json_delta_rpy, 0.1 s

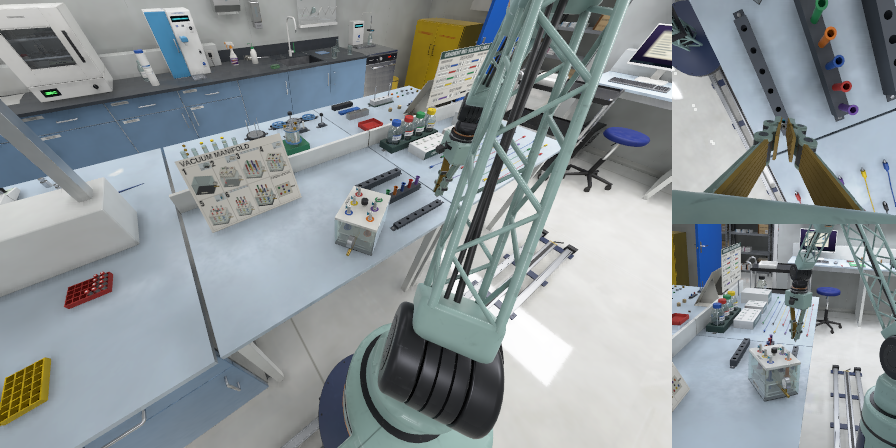R 453 -628 101, 1 0 -100, 87 -49 1, 11. Base. Head -33 48. Camera 46 167 727, 57 -36 -74, -54 -84 0

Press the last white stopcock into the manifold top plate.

{"arm": {"position": {"x": 2.5, "y": 20.3, "z": 11.2}, "rotation": {"roll": 0.8, "pitch": -0.5, "yaw": -1.7}, "grip": 0.00}}
